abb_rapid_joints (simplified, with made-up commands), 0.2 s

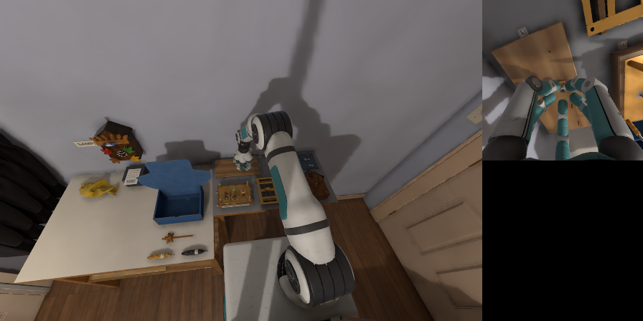R joints -8 63 77 1 39 -99, 676 91 939, 0 1 -100, -29 96 1, 25, tips 0 -21 146, 20 -6 146, 12 17 147, -12 17 146, -19 -6 147. Torso joints 889. Base. Camera 19 179 1829, 62 -7 -78, -11 -99 0
MoveAbsJ [-8.2,63.3,77.3,0.6,39.0,-99.1], v10, fine, tool0;
g_MoveTo 25.1;
Set_thumb [0.0,-20.8,146.3];
Set_index [19.6,-6.5,146.4];
Set_middle [12.2,16.5,146.6];
Set_ring [-11.8,16.5,146.4];
Set_little [-19.2,-6.0,146.7];
Set_torso [889.2];
Set_base [0.0,0.0,0.0];

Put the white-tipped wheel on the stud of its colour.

MoveAbsJ [-8.4,65.0,76.2,-0.2,38.6,-98.2], v80, fine, tool0;
g_MoveTo 13.1;
Set_thumb [0.0,-11.8,146.3];
Set_index [10.6,-3.5,146.4];
Set_middle [8.4,11.8,146.5];
Set_ring [-8.8,11.8,146.3];
Set_little [-14.5,-5.1,146.6];
Set_base [0.0,-0.1,0.0];
